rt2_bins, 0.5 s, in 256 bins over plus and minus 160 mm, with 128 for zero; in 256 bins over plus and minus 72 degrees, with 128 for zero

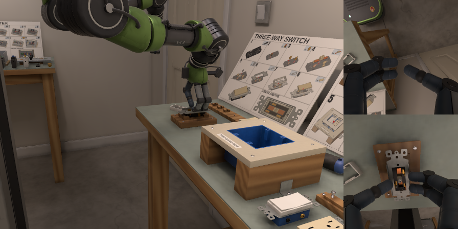R 462 1 43, -1 0 -100, 2 -100 0, 25, tips 0 -21 129, 12 20 131, -12 20 131. L 455 368 172, 0 0 -100, 34 94 0, 9, tips 0 14 129, 12 -13 130, -12 -12 131. Base. Camera 80 -762 310, 35 88 -32, 93 -37 2

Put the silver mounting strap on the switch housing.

0 128 128 126 128 128 128 235 128 128 128 128 128 128 128 128 128 128 128 128 128 128 128 237 128 128 128 128 128 128 128 128 128 128 128 128
